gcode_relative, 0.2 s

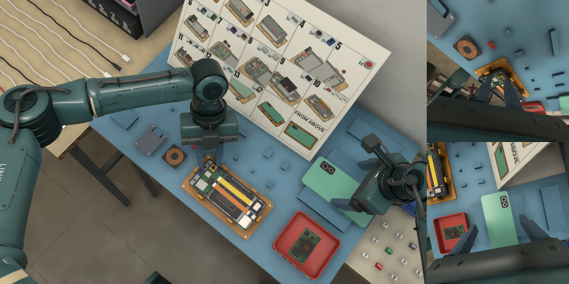R 592 -58 75, 1 34 -94, 100 0 1, 90. L 455 202 53, -33 -28 -90, 70 -72 -3, 26. Base. Camera 260 39 861, 27 21 -94, 63 -78 1

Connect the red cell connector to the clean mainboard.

T2 G91 G1 X4.2 Y17.9 Z0.0 A-0.7 B0.6 C-8.3 S26.5
